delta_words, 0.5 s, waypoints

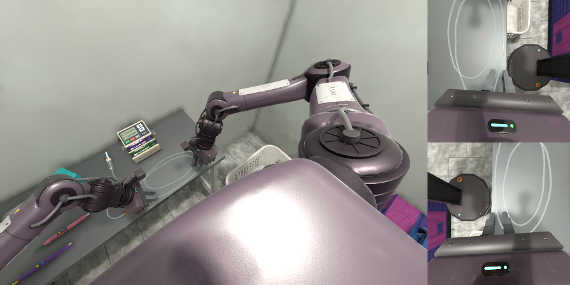R -71 609 277, -30 91 -30, -69 1 72, 16. L -223 608 159, 35 91 23, 56 0 -83, 16. Base. Camera 647, 0 84 54, 100 0 0

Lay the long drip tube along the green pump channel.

R right 1 down 25 near 1 tipaway 0 L down 25 tipaway 0 B500500500
